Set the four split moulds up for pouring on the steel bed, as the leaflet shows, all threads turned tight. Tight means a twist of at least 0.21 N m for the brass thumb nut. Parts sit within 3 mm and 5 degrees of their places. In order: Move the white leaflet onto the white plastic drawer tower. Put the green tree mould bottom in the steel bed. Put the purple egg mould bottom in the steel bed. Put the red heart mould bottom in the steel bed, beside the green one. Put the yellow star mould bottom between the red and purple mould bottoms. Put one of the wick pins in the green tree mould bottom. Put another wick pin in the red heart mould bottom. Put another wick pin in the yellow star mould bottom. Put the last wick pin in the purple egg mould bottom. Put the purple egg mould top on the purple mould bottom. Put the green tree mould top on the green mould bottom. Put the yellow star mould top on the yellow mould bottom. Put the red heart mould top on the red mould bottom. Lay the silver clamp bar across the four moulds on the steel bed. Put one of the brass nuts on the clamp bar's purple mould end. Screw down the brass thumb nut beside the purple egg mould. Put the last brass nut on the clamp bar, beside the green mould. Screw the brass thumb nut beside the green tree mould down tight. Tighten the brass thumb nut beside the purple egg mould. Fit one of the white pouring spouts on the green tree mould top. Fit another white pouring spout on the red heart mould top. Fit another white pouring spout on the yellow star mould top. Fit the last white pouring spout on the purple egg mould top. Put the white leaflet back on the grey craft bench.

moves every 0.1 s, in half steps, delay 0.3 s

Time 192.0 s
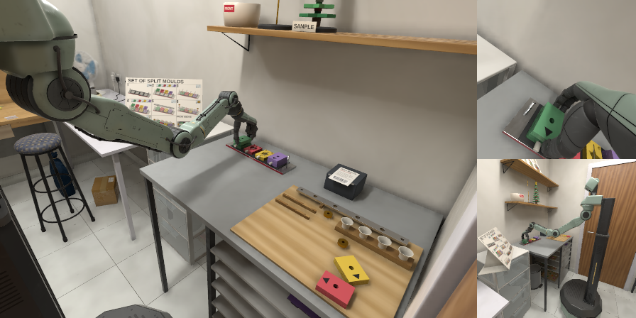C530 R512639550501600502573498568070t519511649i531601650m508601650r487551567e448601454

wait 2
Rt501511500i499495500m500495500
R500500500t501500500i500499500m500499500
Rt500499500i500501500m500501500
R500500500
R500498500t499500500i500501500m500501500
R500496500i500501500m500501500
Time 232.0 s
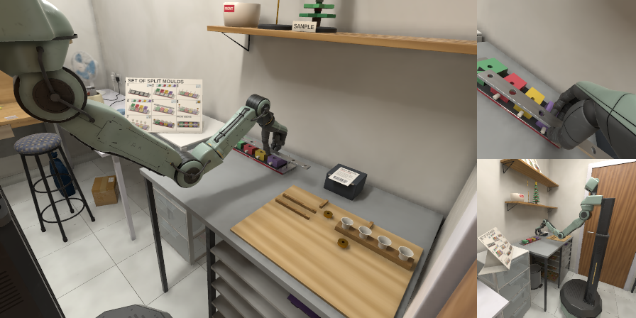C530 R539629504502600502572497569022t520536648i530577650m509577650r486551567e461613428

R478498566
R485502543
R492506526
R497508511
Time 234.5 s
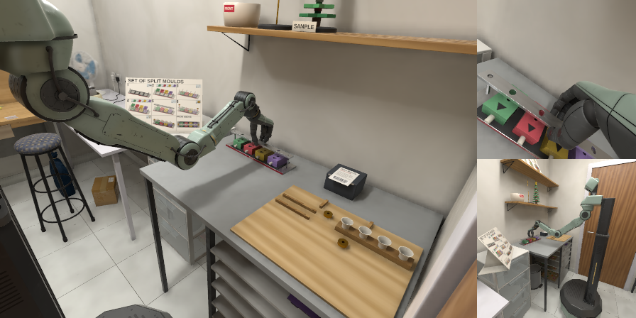C530 R530633529503600503573496568022t520536648i530577650m509577650r486551567e456605443

R500512500
R499512498
R500508500
R500506500
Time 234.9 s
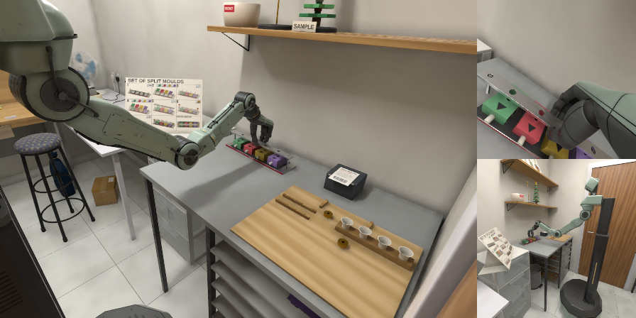C530 R530634530503600503573496568022t520536648i530577650m509577650r486551567e456606443

R500504500
R498502501
R498502501
R499500498
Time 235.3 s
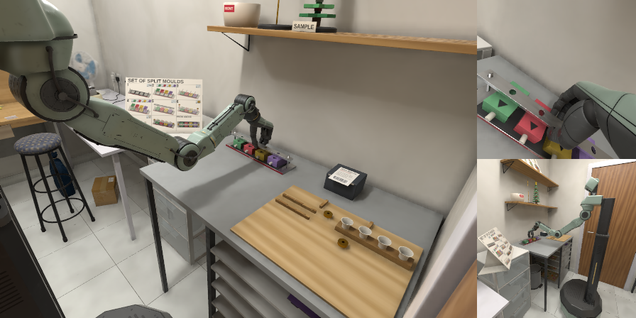C530 R530636529503600503573496568022t520536648i530577650m509577650r486551567e455606443

hold
hold
hold
R500498500
hold
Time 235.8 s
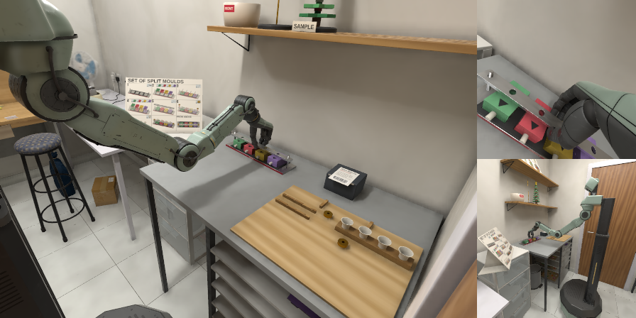C530 R530637529503600503573496568022t520536648i530577650m509577650r486551567e455607442

hold
Rt501513496i499493498m499493497
Rt500499500i500499500m500499500
Ri500501500m500501500
hold
R499496498t500501500i500501500m500501500
R499494498t500499500i500501500m500501500
R503482494t500495500i500505500m500505500r500500501
R510468481r500498506
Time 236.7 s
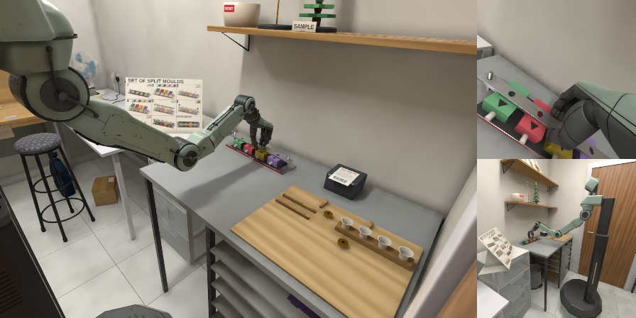C530 R530636530503600503573496568025t520534648i530579650m509579650r486551567e455607442

R523466452t500496500i500503500r501497508
R536476422499498503500r501497508
R546490400r501499506
R552498389r500500504
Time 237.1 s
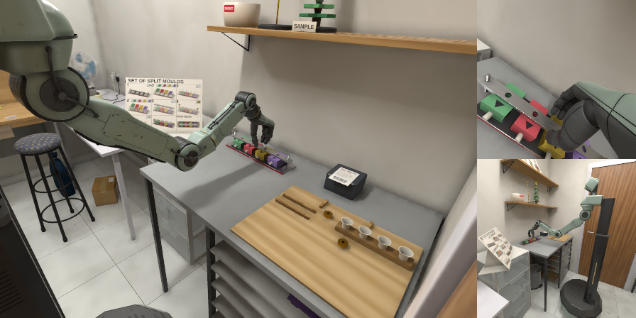C530 R531631526503600503573496568034t519530648i531583650m509584650r486550571e456606442

R553504387498498501500
R551504388
R551504388497500502500r500500501
R553504387497500502500
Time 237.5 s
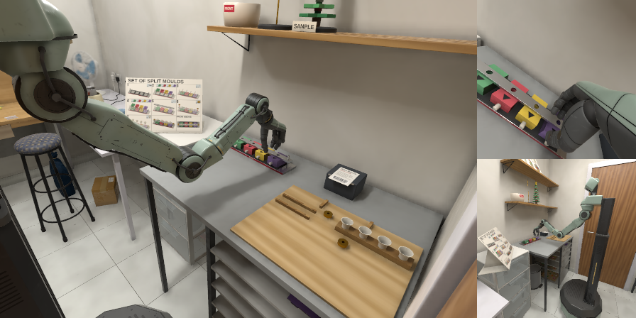C530 R542629504502600503572496569035t519529648i531584650m509584650r487548579e461610432

R554504389
R554504389498498501500
R553502387
R553502387
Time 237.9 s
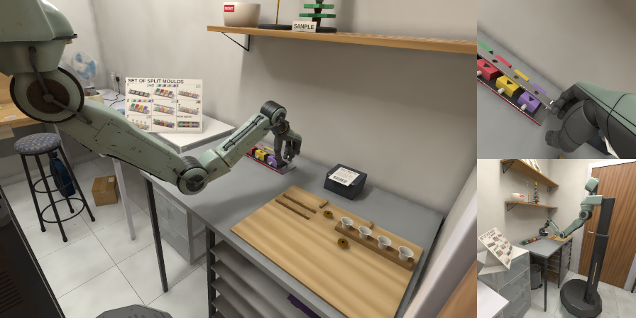C530 R553630480502600502571498570035t519529648i531584650m509584650r487548580e466613419

R552502390498500501500
R552504390498498501500
R551504388498498501500
R550504390
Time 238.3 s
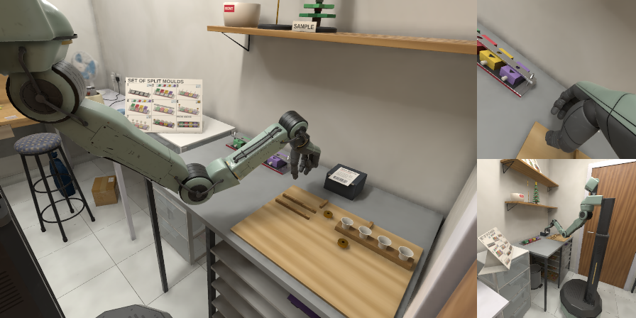C530 R564631455501600501571498571035t519529648i531584650m509584650r487548580e472613407

R545506402498500501500
R538508418
R528510440
R518512462
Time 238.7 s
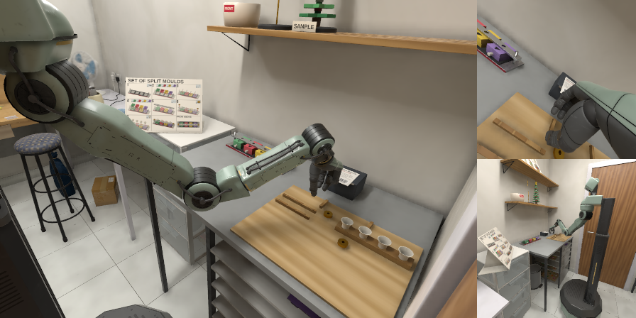C530 R576632431500600500570500571035t519529648i531584650m509584650r487548580e479609396

R508514482
R501512495
hold
R500502500
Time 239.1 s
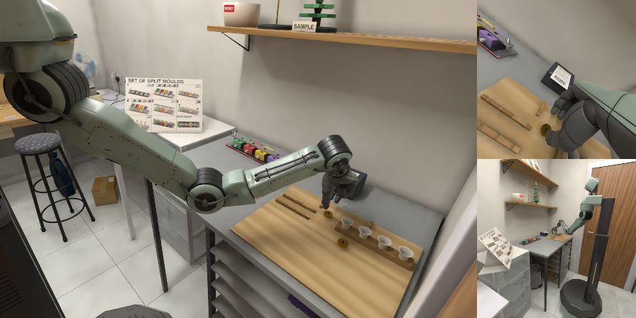C530 R581634419500600500570500572035t519529648i531584650m509584650r487548580e482605389

hold
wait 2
R500518500
R500536500
R500542500
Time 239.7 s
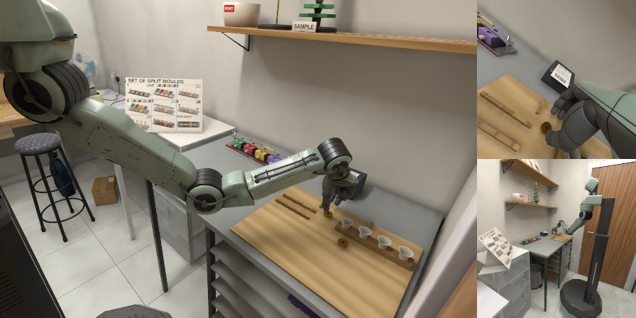C530 R581636419500600500570500571035t519529648i531584650m509584650r487548580e482606389

R500534500
R500524500
R500514500
R500506500
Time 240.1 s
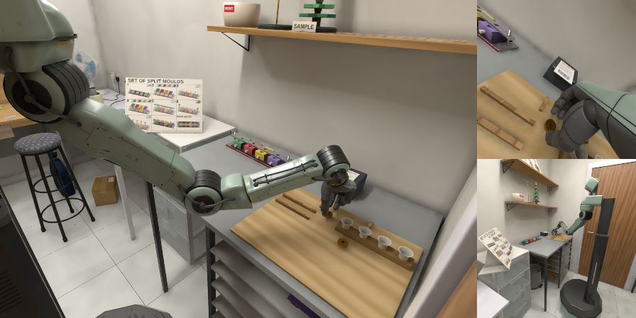C530 R581642419500600500570500571035t519529648i531584650m509584650r487548580e481607389

hold
hold
hold
Rt500503500i500497500m500496500
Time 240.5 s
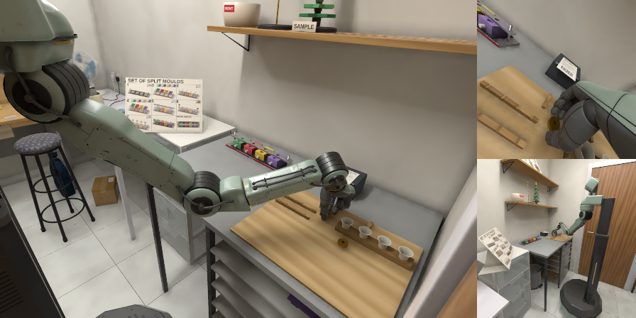C530 R581645419500600500570500571035t519529648i531584650m509584650r487548580e480608389

Rt500504500i500496500m500495500
Rt500504500i500496500m500495500
Rt500504500i500496500m500495500
Rt500504500i500496500m500495500
Rt500504500i500496500m500494500
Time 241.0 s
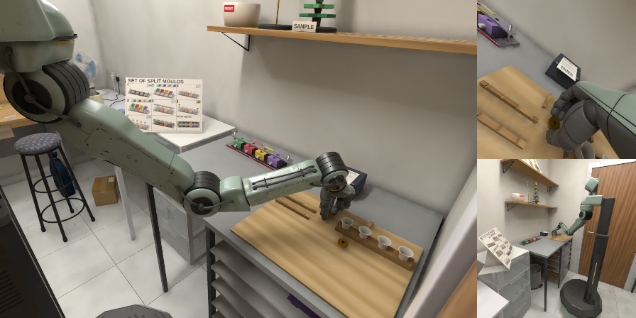C530 R581646419500600500570500571029t520532648i531580650m509580650r487548580e480608389

Rt500499500i500496500m500500499
Rt500501500i500499500m499498499
Rt501510498i500497499m499495498r500500498
Rt502519495i499494498m499491497r500500496
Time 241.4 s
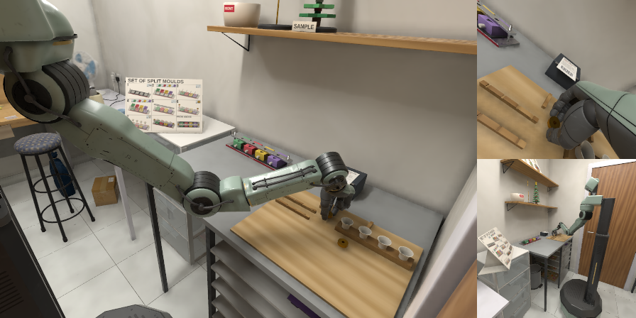C530 R581645419500600500570500571023t520534649i531576650m509576651r487548580e480608389

hold
Rt501517495i499493498m500491497r500500496
R498490504t501516496r500500497
R497470511r500500497
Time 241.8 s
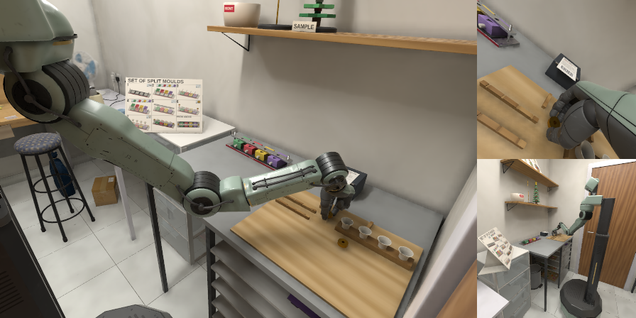C530 R581645418500600500570500571021t520536649i531575650m508576650r487548577e480608389

R489458534500504500500r500501497
R481458567500508500500
R472464597498510501500t500517495i499492498m499490496r500501497
R469472615498512501500t501519494i498491497m499489495r500501497
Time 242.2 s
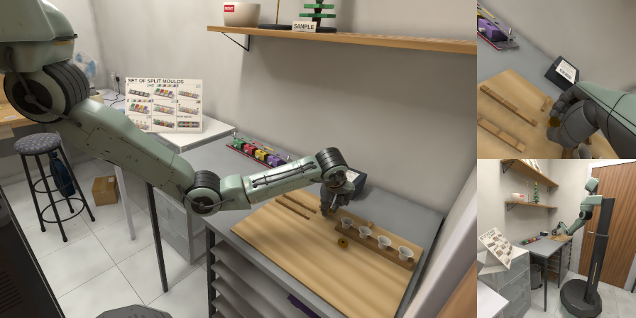C530 R581641420500600500570500571020t520536649i531575650m508576650r487548573e480608389

R469478622500512500500t501521493i498490497m499488495
R467480620500512500500t502522493m500487495r500501498
R467478620500512500500r500502499
R466478621502514499500
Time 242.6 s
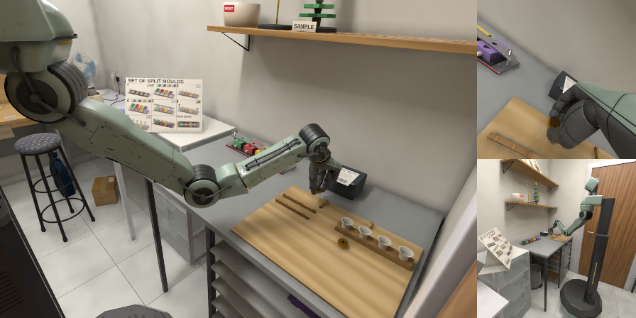C530 R575634442500600499576501565020t520536649i531575650m508576650r487550569e478609399

R466478621502514499500
R468480620500512500500
R470484612500512500500
R472488599500510500500
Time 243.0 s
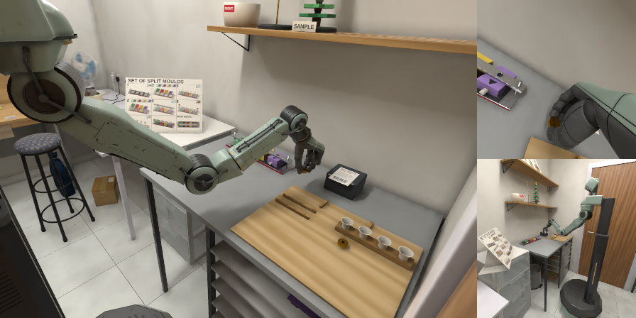C530 R568630468500600500582500557020t520536649i530575650m509576650r487552568e474608414

R478492577502508499500
R485496555501506497500
R492504530
R496508514t501516495i499493498m499490496r500500499
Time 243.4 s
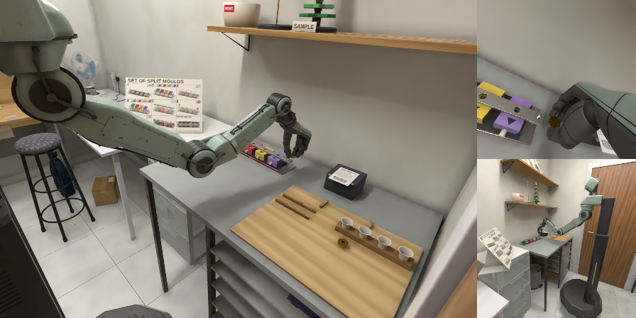C530 R561627492499600499587501550020t520536649i530575650m509576650r487552568e472603428

R499508503i499494498
hold
Rt501516496
hold
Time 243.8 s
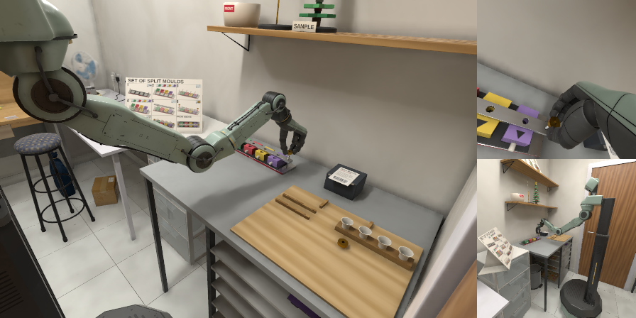C530 R560628498500600499588500548020t520536649i531575650m508576650r487552567e470601432

hold
hold
R500502500501502502500
R498506501
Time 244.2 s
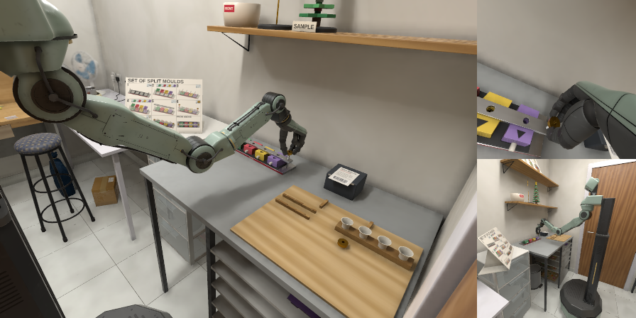C530 R560628498500600500588500548020t520536649i530575650m508576650r487552567e470601432

R498510501
R498512501
R500510500
R500510500
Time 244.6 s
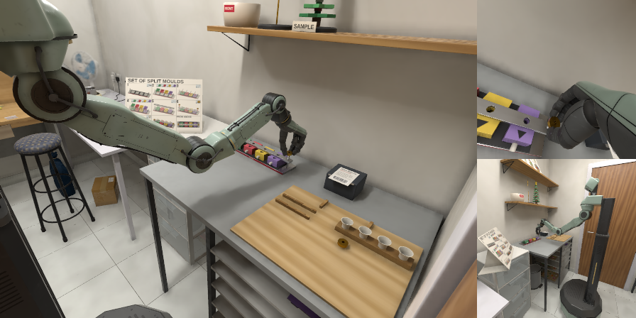C530 R559629498500600500588500547020t520536649i530575650m508576650r487552567e470601432

R500510500
R500510500
R500510500
hold
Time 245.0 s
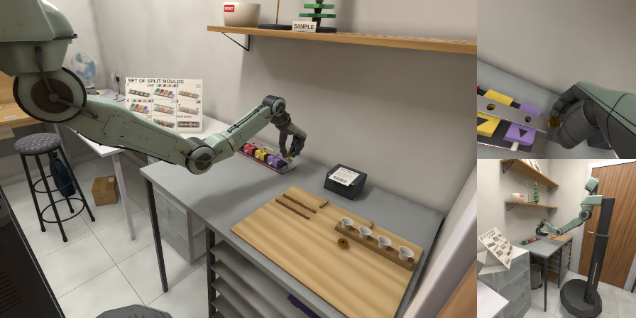C530 R559632498500600500588500547020t520536649i530575650m508576650r487552567e470602432

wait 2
Rt500512497i499495499m500493498
Rt500504499i500498499m500498499
Rt500499500i500501500m500501500
hold
Rt500499500i500501500m500501500
Ri500501500m500501500
Rt500497500i500503500m500503500
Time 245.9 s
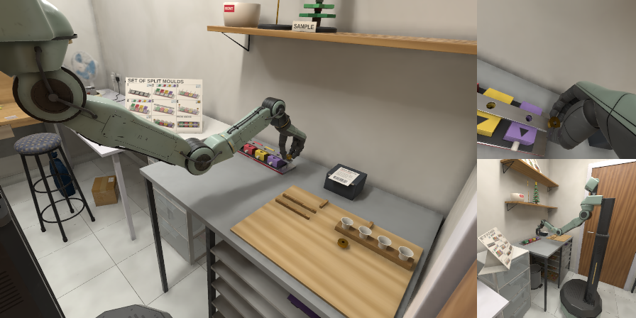C530 R560633498500600500588500547023t519534649i531576650m508577650r487552567e469603432

Rt500493500i500507500m500507500r500498504
Rt500495500r500497507
Rm500503500r500497509
Rr500499507
Rr500500505
Rt500501500r500500503
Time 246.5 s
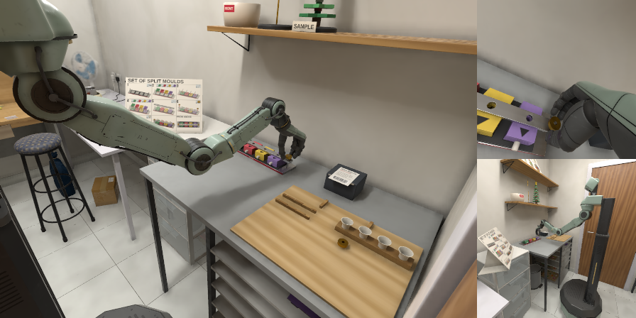C530 R559633498500600500588500547035t519528649i531582650m508583650r487550571e469603432

Rr500500502
R502498499
R509496504r500500501
R516494507
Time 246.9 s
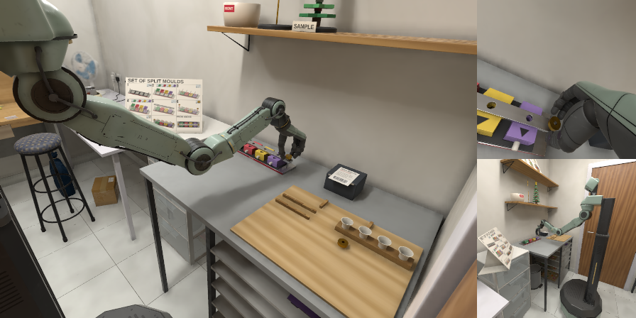C530 R560633498500600500588500547036t519528649i531584650m508584650r487549579e469603432

R510494506
R504496502
hold
Rt500504499
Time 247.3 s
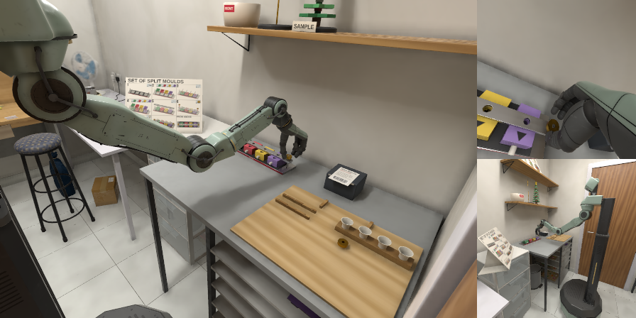C530 R561633499499600500588501547038t519526649i531584650m508584650r487549580e471601432

hold
Rt501505499
Rt501506499
hold
Rt500506499
Rt500507499
hold
R502500503
R502504515t500508498
R502506527
R509504532
R520502530t502510498
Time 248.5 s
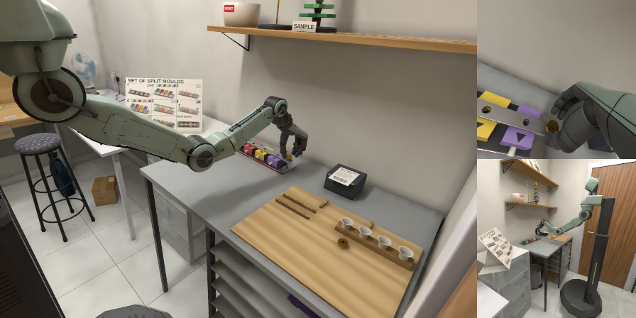C530 R561632499500600500588500547038t519526649i531584650m508584650r487549580e471600433

R530502520t500511498
R535500505t499509499
R533498490t497504500
R526500481t498500501
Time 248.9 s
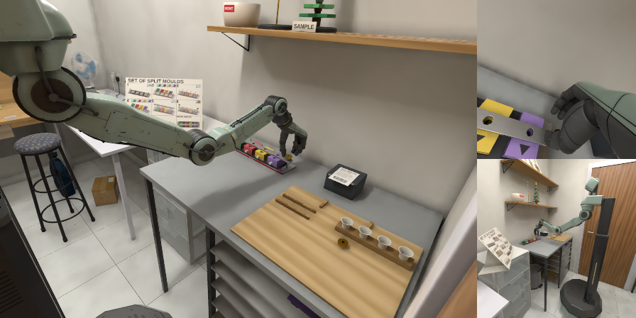C530 R563633505499600500588501547036t521528648i531584650m508584650r487549580e472595436

R515500473t498496501
R505502469t500494501
R493502467t500492501
R481502474t500490501
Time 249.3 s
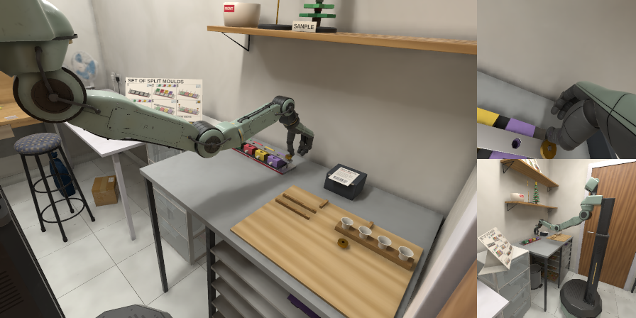C530 R570633504499600500588501547028t520536647i531584650m508584650r487549580e477589436

R469504483t500489502
R463502496t501488502
R465502511
R471502521t504495501
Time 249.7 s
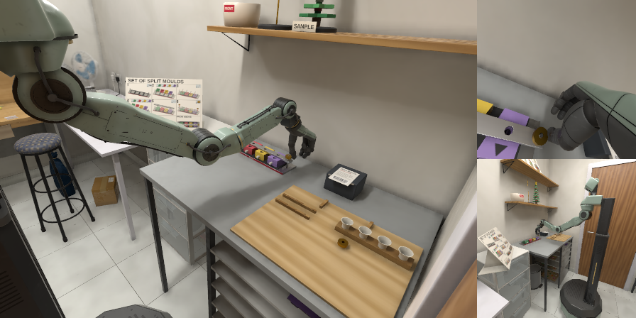C530 R569633497500600500588500547029t518535647i531584650m508584650r487549580e475595432

R483500531t503499500
R494500534t502501500
R506500531t500504499
R517498525t499506499
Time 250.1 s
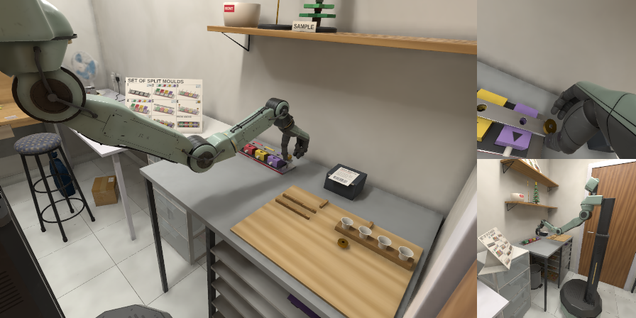C530 R562633499500600500588500547041t519523649i531584650m508584650r487549580e471601432

R527498515t499507499
R533498504
R533500490t497507499
R531500478
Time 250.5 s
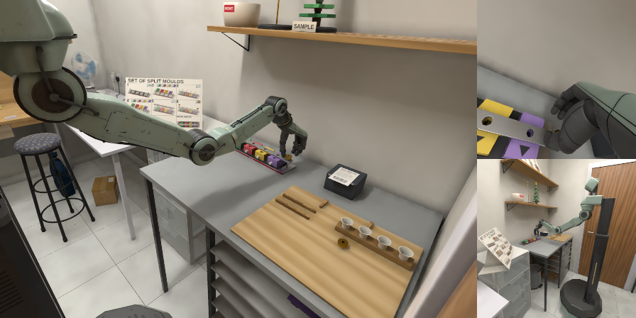C530 R563634505499600500588501547040t521524649i531584650m508584650r487549580e472595436

R522500466t493503500
R508502461500500500500t493499500
R492504463t494496500
R480504473t496493501
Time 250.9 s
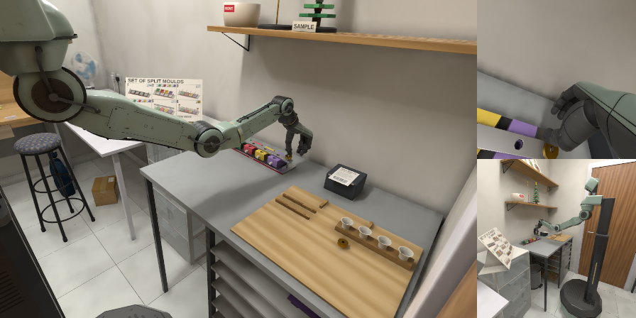C530 R569633505499600500588501547032t523533648i531584650m508584650r487549580e476589437

R470502485t499494501
R467502496t502494501
R468500509t503496501
R473500520t504497501
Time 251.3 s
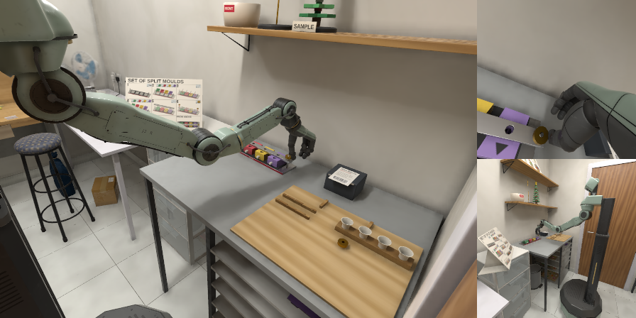C530 R569633497500600500588500547031t515533648i531584650m508584650r487549580e475595432

R483500531t505499500
R494502534t505502500
R507500533t505505500
R519498526t503505500
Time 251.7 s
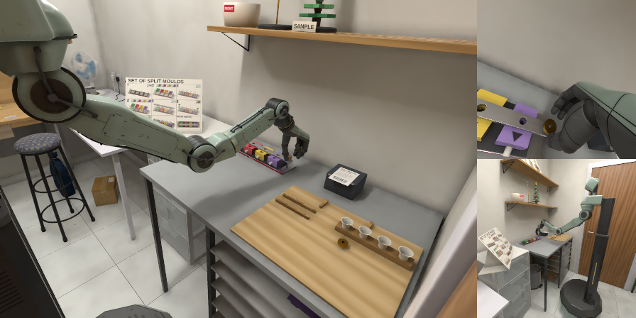C530 R562633498500600500588500547039t516525649i531584650m508584650r487549580e471600432

R528498516t501506499
R533498504t499505499
R532500491
R527502478t496502499
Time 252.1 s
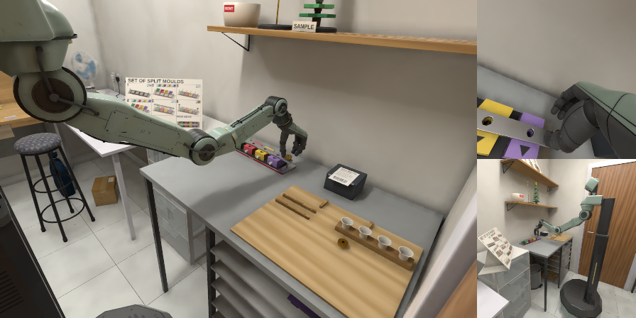C530 R563634505499600500588501547039t522526649i531584650m508584650r487549580e472595436

R521502467t494501500
R509502460t493498500
R493504463t493495501
R479504471t495492501
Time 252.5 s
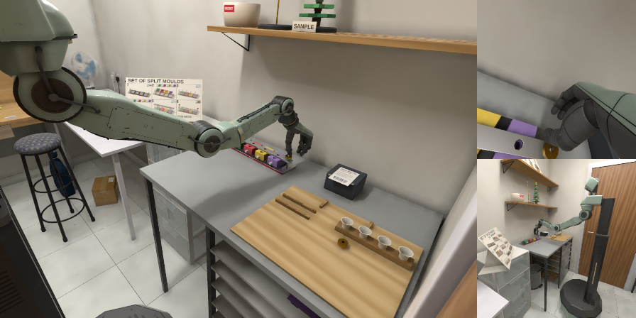C530 R569633505499600500588501547032t525532648i531584650m508584650r487549580e476589437

R468504484t497491501
R465504495t500491501
R467502510t502494501
R472500519t503496501
